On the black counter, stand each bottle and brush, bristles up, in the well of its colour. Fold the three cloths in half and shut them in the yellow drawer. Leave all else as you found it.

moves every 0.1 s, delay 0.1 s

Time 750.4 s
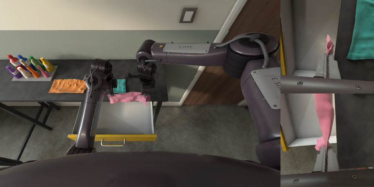C557 R508646345500600500500500600003e569550313 L460646345500600500500500600002e449618259 E500557

hold
hold
hold
hold
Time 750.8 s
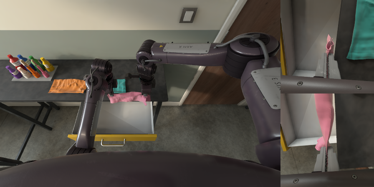C557 R508646345500600500500500600003e569550313 L460646345500600500500500600002e449618259 E500557

hold
R501506498 L500505499
R501513499 L500512499
R500520499 L500521499
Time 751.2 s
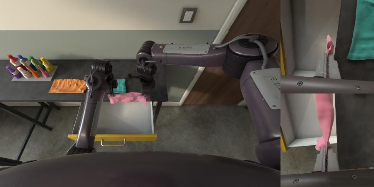C557 R508648345500600500500500600003e568550313 L460648345500600500500500600002e449618259 E500557

R500525500 L500526500501500500500
R500528500 L500528500
R501528500 L500528500
R501528499 L500528499
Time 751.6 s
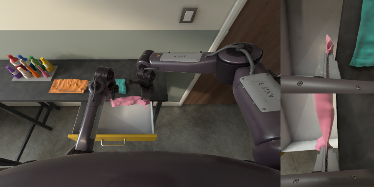C557 R508660345500600500500500600003e566556312 L461660346500600500500500600002e448619257 E500557

R500528500 L500528499
R500528500 L500528500
R501528499e488514497 L500528500
R500528499 L500527500
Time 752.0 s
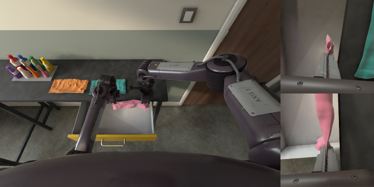C557 R508673346500600500500500600003e562564311 L460673346500600500500500600002e447619256 E500557

R500527499 L500527499
R501524497 L500524497
R501520495 L500520495
R500516492 L501516492
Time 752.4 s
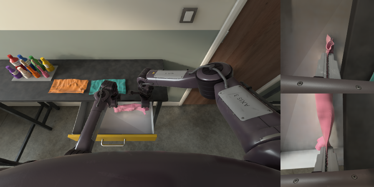C557 R509684345500600500500500600003e557570309 L460684345500600500500500600002e446619256 E500557

R501513490 L501513490
R501510489 L500511488
R501510487501500501500 L500510487501500500500
R501509486502500500500 L500509486502500500500
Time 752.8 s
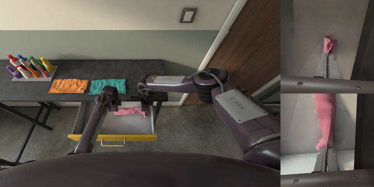C557 R508690341500600500500500600003e557574308 L460690341500600500500500600002e445620253 E500557

R500509484503500500500 L500508486503500500500
R500509484503501500500 L500508485503500500500
R501508484503500500500 L500509484503500500500
R500508485502500500500 L500509485503500500500
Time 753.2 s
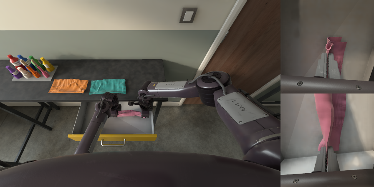C557 R508695335500600505500495600003e560577307 L460694335500600505500495600002e444621247 E500557

R501509485502500500500e501504498 L501509485503500500500
R501509486503500500500 L501508486503500500500
R500508487503500500500 L500509486502500500500
R500508487503500500500 L500508488503500500500
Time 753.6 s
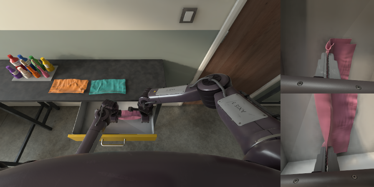C557 R508699329500600508500492600003e561579306 L460699329500600509500491600002e441621239 E500557

R501508489503500500500 L500508489503500500500
R501508489503500501500 L500508489503500500500e500499490
R500508490503500501500 L500508490503500500500
R500508490503500500500 L501508490503500500500
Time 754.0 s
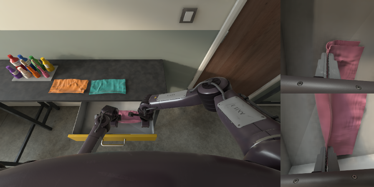C557 R509703325500599513500487599003e562582305 L460703325500599513500487599002e440621234 E500557

R500508490503500500500 L500508491503500500500
R500506493503500500500 L500506492503500500500
R501504495 L500504495
R500502497501500500500 L500502497
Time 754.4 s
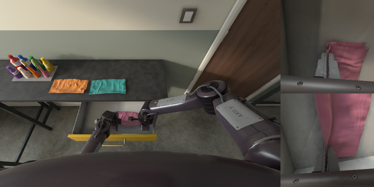C557 R508706322500599517500483599003e562584303 L460706322500599517500483599002e438620230 E500557

hold
hold
R501499499
R501499499500500500513 L500499499501500500514
hold
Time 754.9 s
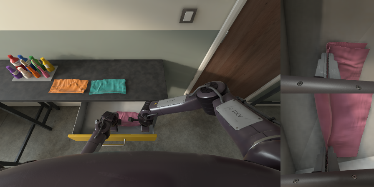C557 R508706321500599517500483599003e562585303 L460706321500599517500483599002e438620230 E500557

L500499499500500500500
R500499499
hold
hold
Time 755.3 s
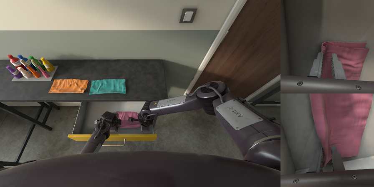C557 R508706321500599517500483599016e562585303 L460706321500598517500483598016e438620230 E500557

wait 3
R500498497497500500500 L501498497497500500500
R500497493493500500500 L501497493493500500500
R501496490489500500500 L500496490489500500500
R501495488487500500500 L500495488487500500500
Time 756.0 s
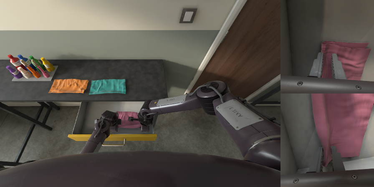C557 R508706320500599512500488599016e562585303 L460706320500599513500487599016e439621231 E500557

R500491490490500500500 L500491490489500500500
R500487493494500500503 L501487492493500500503
R501484495498500500500e503489506 L500484495498500501500
R500481499501500500505e505488506 L500482499502500500504
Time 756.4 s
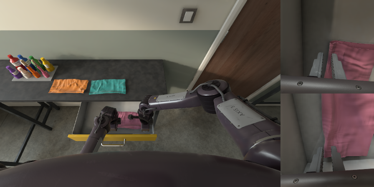C557 R508703316500600498500502600016e563583304 L460703316500600498500502600016e442621232 E500557

R500479504503500500500e507488505 L500480503503500500500
R501478509503500500504e506487506 L501477509502500500506
R501475517502500500500 L500474518502500500500
R501472526502500500500 L500472526502500500500
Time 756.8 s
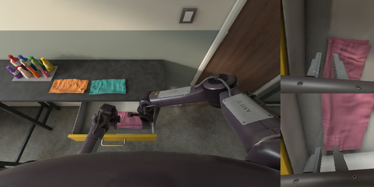C557 R508693318500600500500500600023e566577307 L460694318500600500500500600022e442621231 E500557

R500471530 L500472529502500500500
R500472529501500500504 L501472529502500500505
R500472529502500500500 L501471529
R500472528502500500500 L500471529502500500500
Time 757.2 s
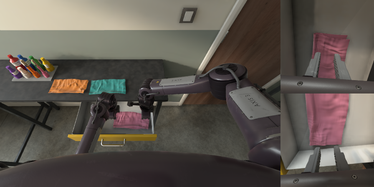C557 R508683328500600502500498600027e567570309 L460683328500600503500497600027e444621239 E500557

R500471528502500500500 L500471529502500500500
R500472528502500500503 L500473528502500500503
R500478522e493486504 L500478522
R500485515 L500485514
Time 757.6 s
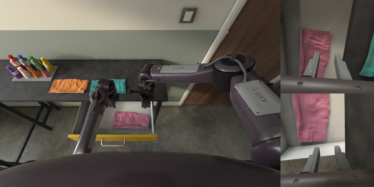C557 R508669343500600505500495600030e567563311 L460669343500600505500495600030e446620250 E500557

R501492507 L500492506
R501497501501500500500
L501499499
hold
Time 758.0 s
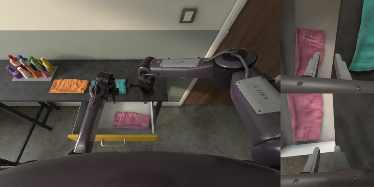C557 R508665347500600505500495600030e566560312 L460665347500600506500494600030e447619254 E500557

hold
hold
R501506489498500500500 L499506490
R502512478496500500497 L498513480500500500497
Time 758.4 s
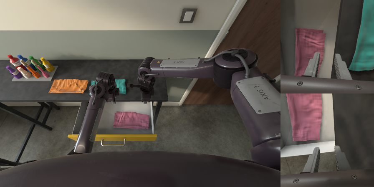C557 R508666347500600506500494600030e566560312 L460666347500600506500494600030e447619254 E500557

R503519465494500500500 L496521468499500500500
R504524457493500500500 L495526461
R504527454492500500496 L495531459498500500500
R504528456492500500500e500517495 L496532461
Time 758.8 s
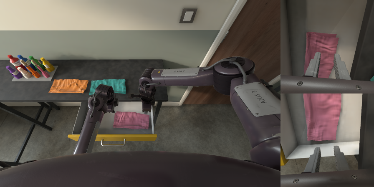C557 R510675331500600496500504600025e568566310 L458676333500600505500495600027e445621243 E500557

R503529465494500500500 L497531471499500500500
R502530475496500500500 L498530481
R502531484 L499530488500500500497
R501531489 L500530490
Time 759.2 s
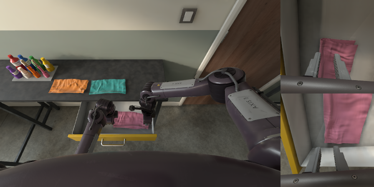C557 R511688318500599488500512599025e568574308 L457690322500600503500497600027e442621232 E500557

R500530491 L500528492
R500528492 L500525493
R500521495 L501519496
R500514497 L501513498500500500500e503501505
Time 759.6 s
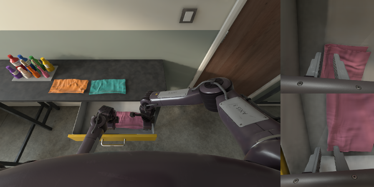C557 R511701314500599488500512599025e564582305 L457702319500600503500497600024e440621232 E500557

R501510499 L500510499e504501505
R500509499 L501509499
R500509498 L500509499
R500509499 L500509499
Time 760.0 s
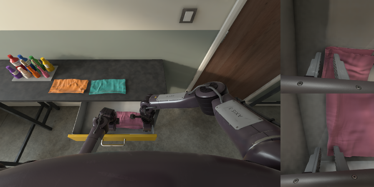C557 R511706314500599488500512599025e561585303 L457706319500600503500497600024e441621233 E500557

R501508499 L500507499
R500505499 L500505499
R500502499
hold
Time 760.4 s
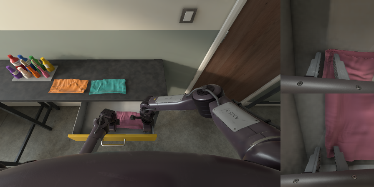C557 R511709314500599488500512599025e559587301 L457710319500600503500497600024e441621234 E500557

hold
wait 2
R501501500 L500501499
R501502500 L500502499
hold
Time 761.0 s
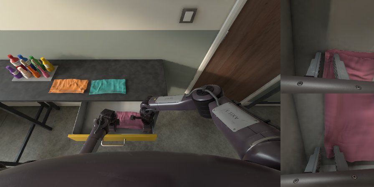C557 R511710314500599488500512599025e559588301 L457710319500600503500497600024e441621234 E500557

hold
L501502500
L501503500
L500503499
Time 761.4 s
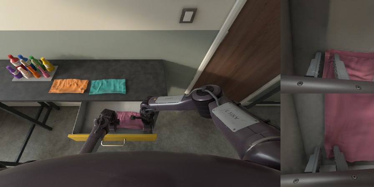C557 R511710315500599488500512599025e559588302 L457711319500600503500497600024e441621235 E500557

hold
R500501499
hold
R500501499500500500496 L500503498499500500497
hold
R501501500499500500493 L500503498500500500494
R501501501
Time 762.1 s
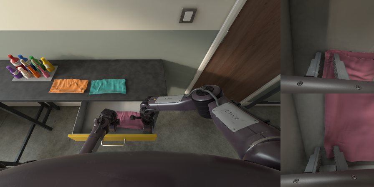C557 R511710315500599489500511599025e559588302 L457711320500600503500497600022e441621236 E500557

R501502501 L500503498499500500497
R500501500500500500497
R500502501500500500495 L500503498499500500497
hold
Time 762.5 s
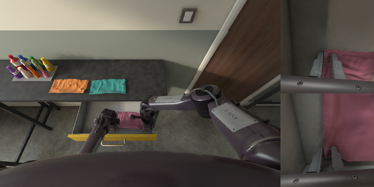C557 R511710315500599488500512599015e558588302 L457710320500600503500497600016e441621236 E500557

R501501500500500500497 L500503498500500500496
R501502501
R501502501500500500497 L500503497499500500497
hold
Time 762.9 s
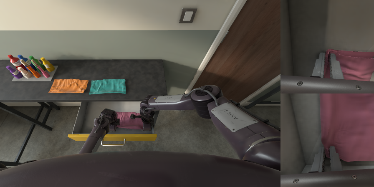C557 R511710316500599488500512599010e558588302 L457710320500600504500496600010e441621236 E500557

R501502500500500499495
R501502501 L500503498
R501502501500500500500
hold
